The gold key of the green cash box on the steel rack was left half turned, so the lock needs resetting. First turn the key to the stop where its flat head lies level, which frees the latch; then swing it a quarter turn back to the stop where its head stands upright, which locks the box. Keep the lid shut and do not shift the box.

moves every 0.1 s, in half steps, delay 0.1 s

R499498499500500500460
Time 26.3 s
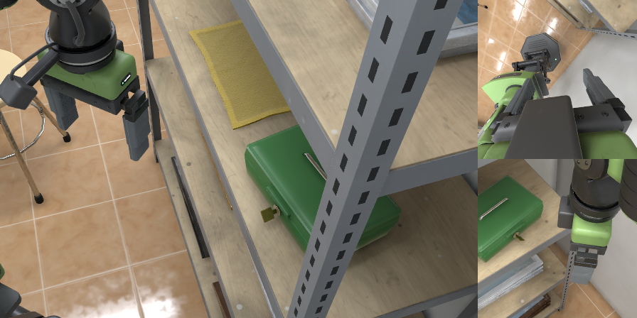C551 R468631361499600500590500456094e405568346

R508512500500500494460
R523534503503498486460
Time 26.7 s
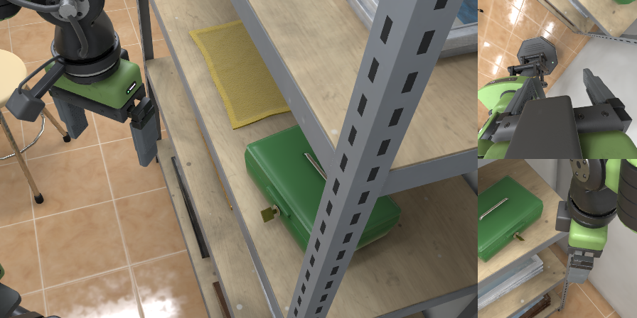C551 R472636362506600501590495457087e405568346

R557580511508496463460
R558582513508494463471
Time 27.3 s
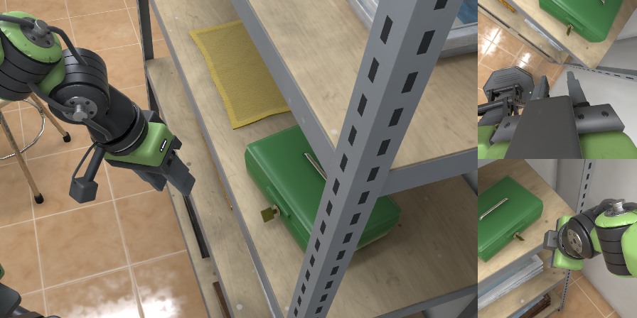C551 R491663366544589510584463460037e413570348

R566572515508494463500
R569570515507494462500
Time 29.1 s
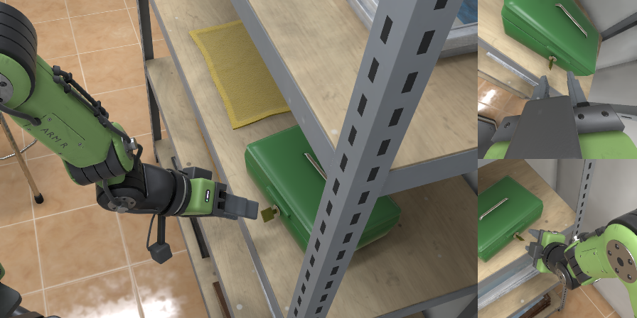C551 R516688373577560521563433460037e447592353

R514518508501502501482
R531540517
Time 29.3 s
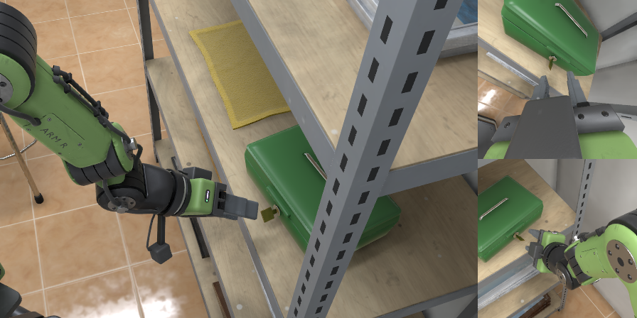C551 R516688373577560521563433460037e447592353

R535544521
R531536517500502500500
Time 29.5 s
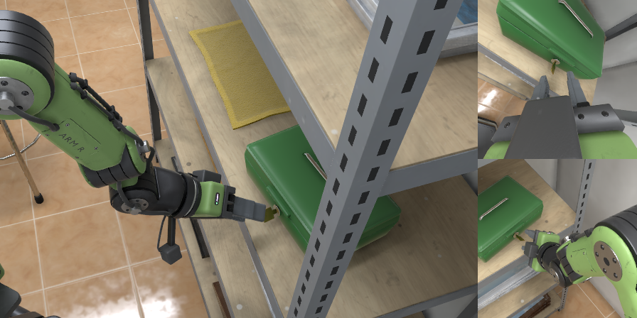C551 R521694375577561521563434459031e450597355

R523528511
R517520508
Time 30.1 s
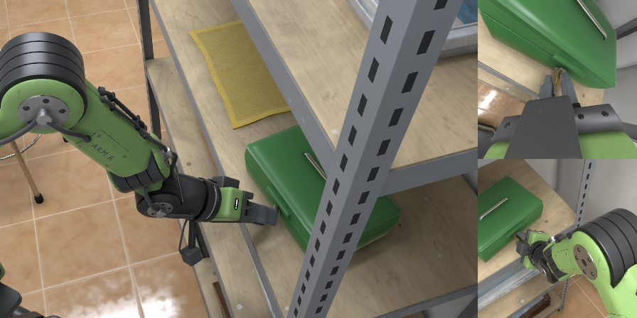C551 R527701378577561520563434459019e456606358

R499496499501500499489
R499496499
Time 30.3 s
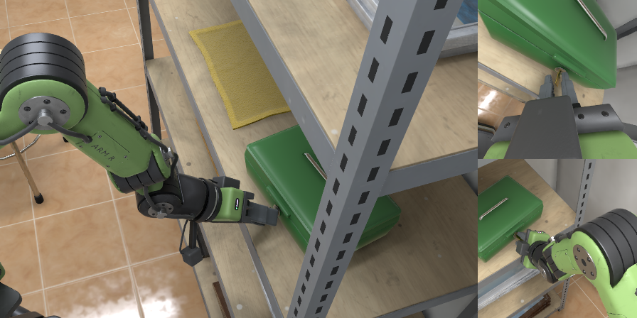C551 R527701378577561520563434459019e456606358

hold
hold
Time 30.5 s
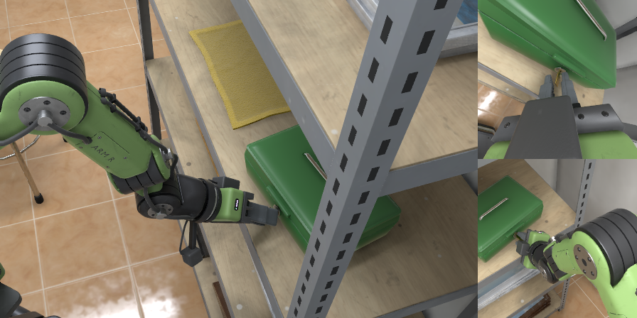C551 R527701378577560521563434459016e456606358

hold
hold
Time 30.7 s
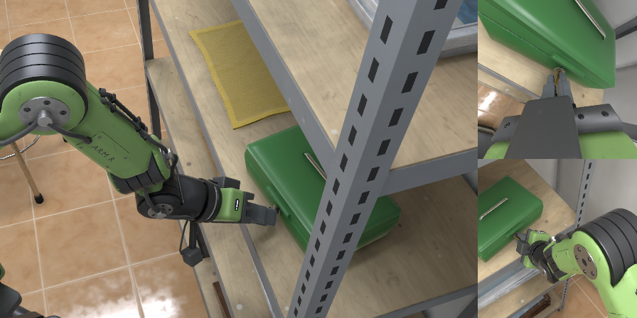C551 R527701378577560520562434458009e456606358

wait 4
R496498501
hold
hold
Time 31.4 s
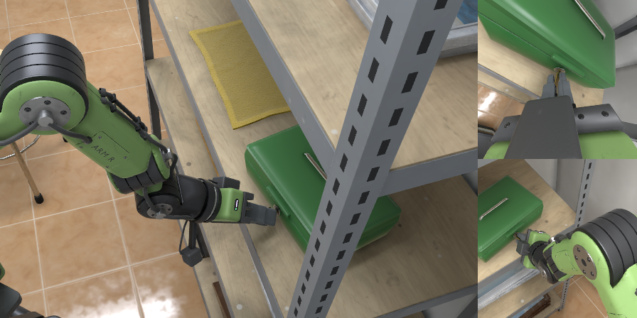C551 R527701378578560520562434458009e456606358

R497498500486498494500
R497498500473498487500
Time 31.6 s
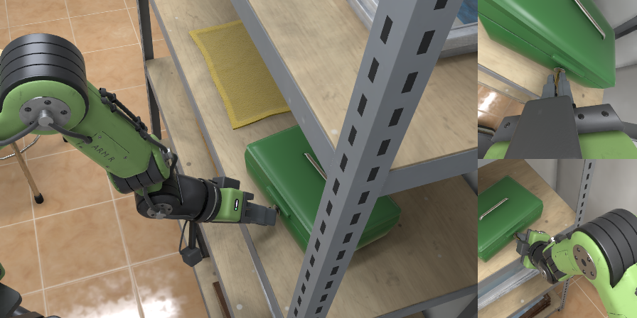C551 R527701378578560519561433458009e456606358

R497498500467498484500
R497498500466498483500e493520552
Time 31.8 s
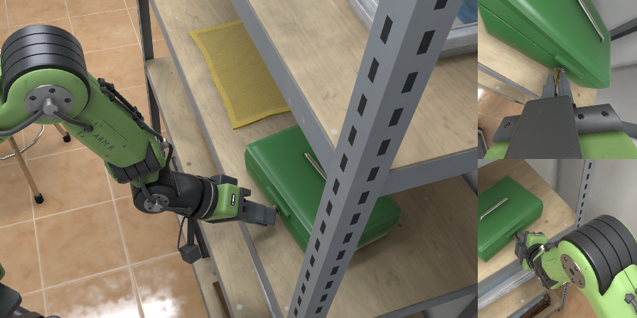C551 R527701378582556513557425466009e455607363

R497498500466498483500
R497498500466498483500
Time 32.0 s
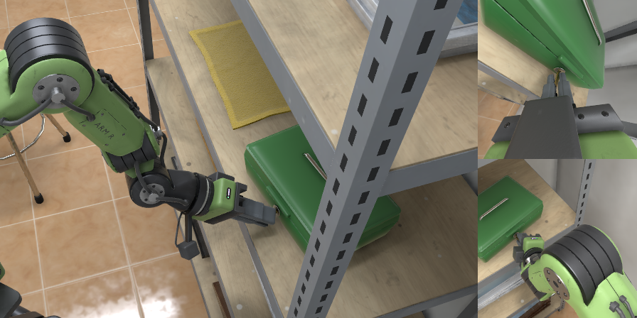C551 R527701378585552506551418475009e454610369

R497498500465498484500
R497498500466498486500
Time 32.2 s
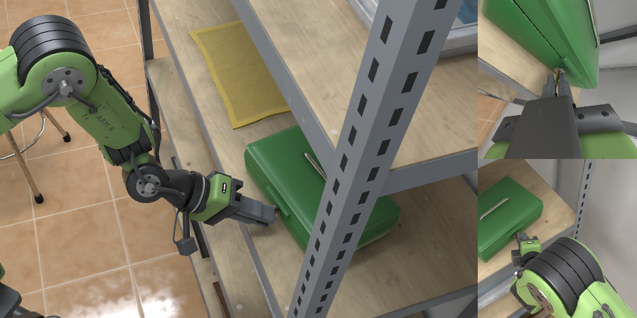C551 R527700378589546499545412485009e453613376

R499498501467496484500
R500498500467496484500
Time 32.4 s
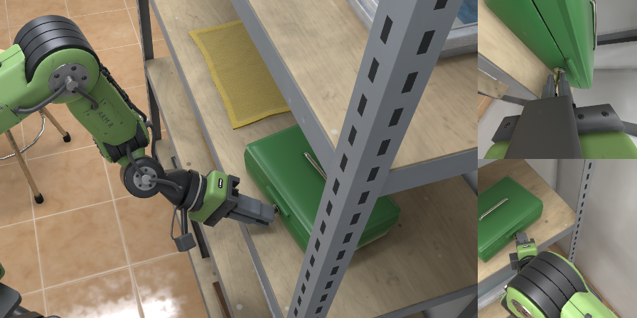C551 R527700378591540494540408496009e452618382

R500498500465498484500
R499498499466500486500
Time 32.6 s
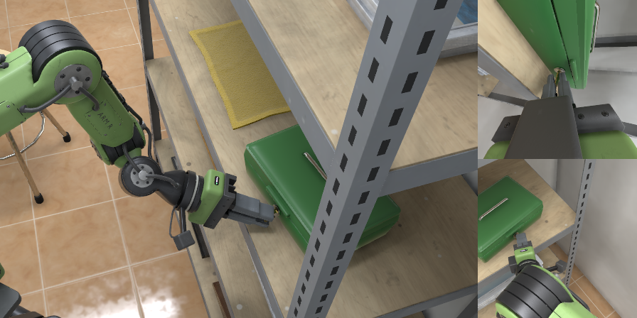C551 R527700378594533491534406507009e451624387

R499498501473498487500
R500498500479498490500
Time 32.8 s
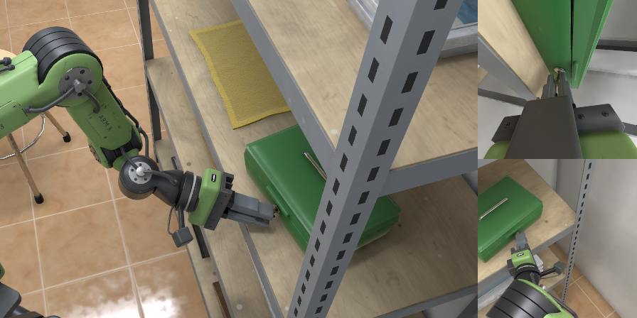C551 R527699378596526487528406518009e449630391

R499500499
hold
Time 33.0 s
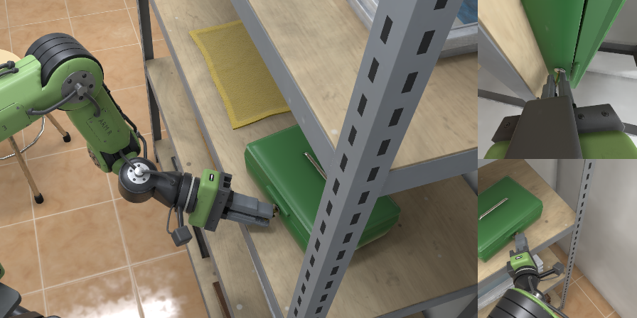C551 R527699378597522486524406523010e448634394

R499500499496500501500
hold
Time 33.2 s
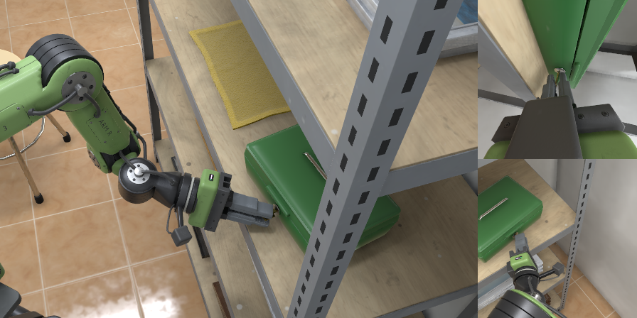C551 R527699378597521486524406523010e448635394

hold
R499500499510500510500
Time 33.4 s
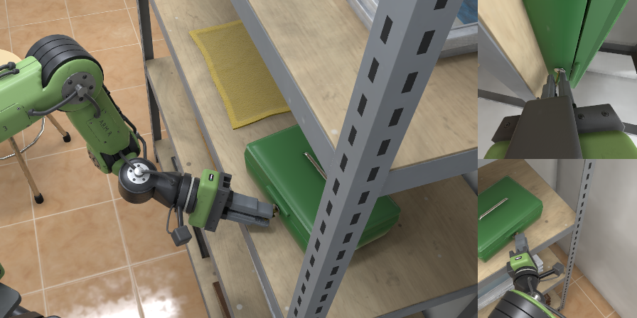C551 R527699378597521486524406524010e448635394

R499502499524500518500
R499502499530500521500
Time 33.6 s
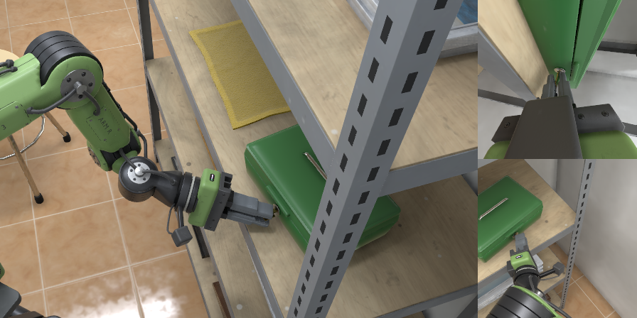C551 R527699378596526488528406517009e449633393

R500504497530500521500
R500502497531500520500
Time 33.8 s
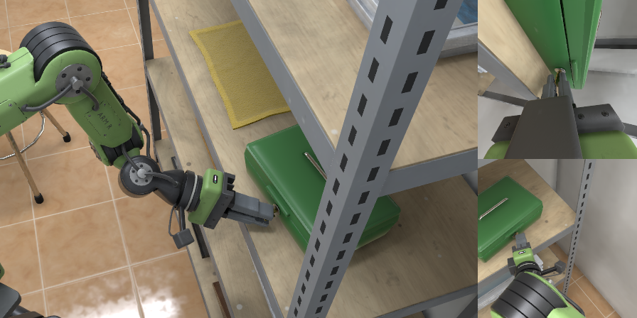C551 R527700378594534492535406506010e450626389

R499502499531500520500e514446441
R499500499531500520500
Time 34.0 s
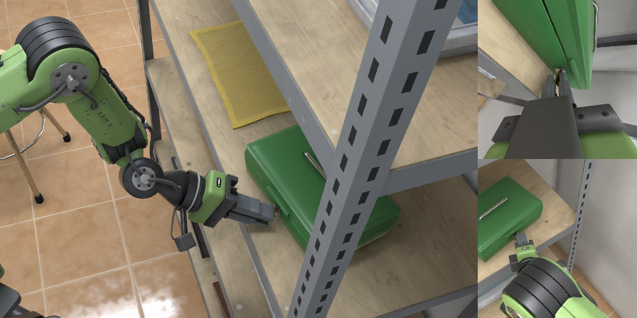C551 R527700378591541497541409495010e452620384

R497500497533502521500
R497502497531502523500
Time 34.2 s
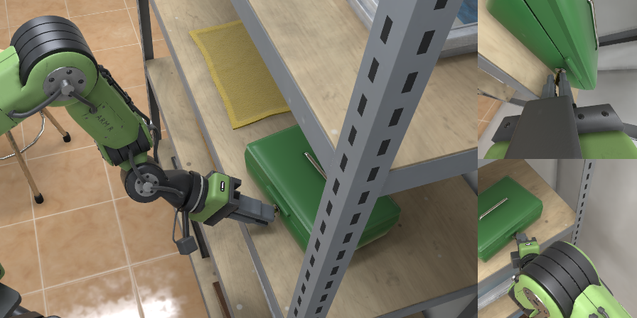C551 R527701378588547502547413484010e453615377

R499502499531500523500
R499502499533500521500
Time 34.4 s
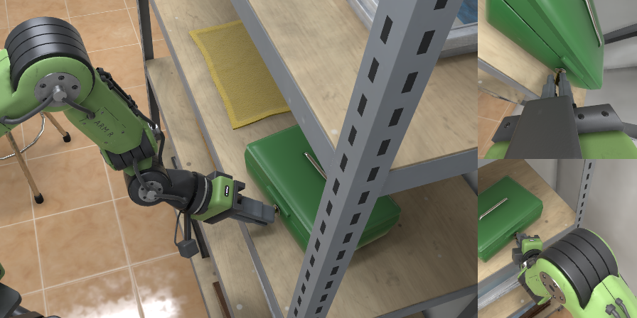C551 R527701378584553508553419474010e454610371

R499500499533502521500
R499500499533502518500
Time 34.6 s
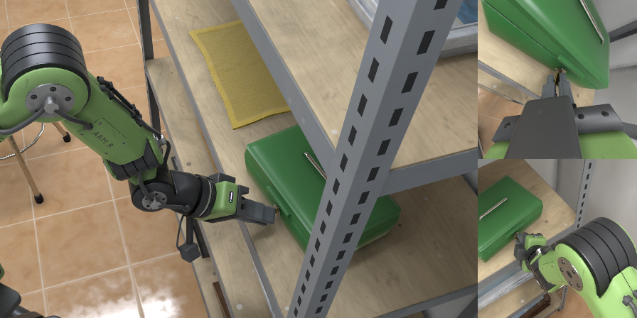C551 R527701379581557515558427464010e455608364

R499500499533504516500
R497500500534508514500
